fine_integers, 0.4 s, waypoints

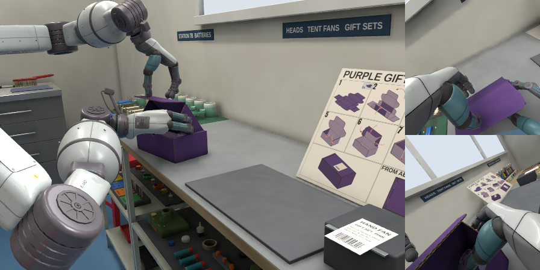R 728 -87 110, 87 37 -34, 43 -89 14, 65, tips 22 -4 154, 30 82 154, 6 80 154. L 716 29 197, -19 -3 -98, -97 -17 19, 60, tips 21 -18 154, 30 -99 155, 6 -98 155. Base. Camera 283 -1086 368, 44 86 -26, 88 -47 -6
72772,-8710,10977,-23640,-6648,-17185,6474,2181,-408,15384,2971,8215,15428,586,7999,15376,71583,2927,19706,22872,-19256,-1920,6041,2128,-1759,15351,2988,-9869,15453,572,-9810,15457,0,0,0

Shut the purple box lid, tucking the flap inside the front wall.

71959,-9523,11466,-23014,-7439,-17729,1419,2298,3172,15376,2979,6087,14752,586,6875,14992,71173,2895,19159,22885,-19260,-1917,6035,2138,-1756,15359,2993,-9888,15441,578,-9732,15422,-10,6,3
